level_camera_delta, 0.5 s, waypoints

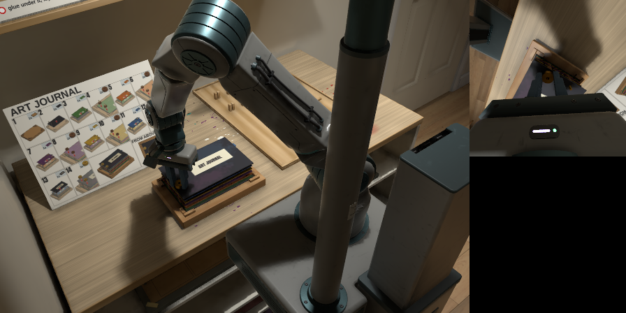R -186 759 770, 0 100 -1, -94 0 33, 22. Base. Camera 863, -4 66 75, 100 5 0

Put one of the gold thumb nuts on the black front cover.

R500501501501627499478 B500500500
